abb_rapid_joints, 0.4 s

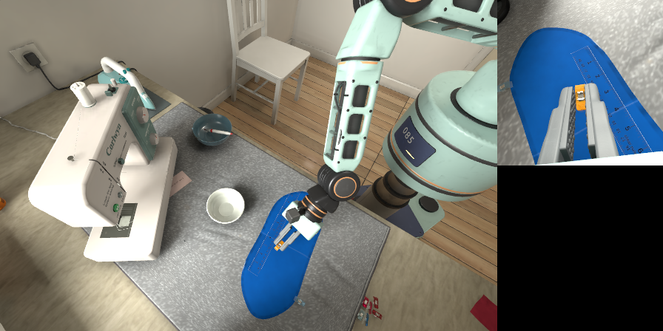R joints 12 74 38 105 4 -34 129, 646 254 60, 63 43 -64, 56 -83 0, 10. Torso joints 207. Camera 755 386 658, -10 -55 -83, -99 14 3
MoveAbsJ [12.4,73.7,37.9,104.9,3.6,-33.9,129.1], vmax, fine, tool0;
g_MoveTo 9.5;
Set_torso [206.6];

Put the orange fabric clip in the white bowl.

MoveAbsJ [13.0,70.0,33.1,97.5,17.0,-30.8,131.2], vmax, fine, tool0;
g_MoveTo 6.8;
Set_torso [207.5];
